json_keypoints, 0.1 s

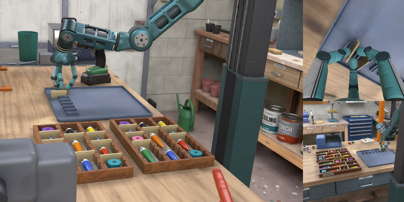R 609 -68 42, 0 -1 -100, -34 94 -1, 18, tips 0 -17 153, 15 9 153, -15 9 153. Base. Camera 538 1486 490, -18 -94 -30, -98 16 8
{"arm": {"points": [609.3, -66.6, 162.5, 615.5, -85.4, 42.6, 602.4, -49.7, 42.3], "thumb": [0.0, -17.0, 152.8], "index": [15.3, 8.8, 152.8], "middle": [-15.0, 8.7, 152.7]}, "base": [0.0, 0.0, 0.000]}

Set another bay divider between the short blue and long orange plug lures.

{"arm": {"points": [609.1, -66.8, 157.3, 613.9, -81.0, 37.4, 604.1, -54.3, 37.2], "thumb": [0.0, -11.1, 152.8], "index": [10.1, 5.7, 152.8], "middle": [-10.4, 6.1, 152.7]}}
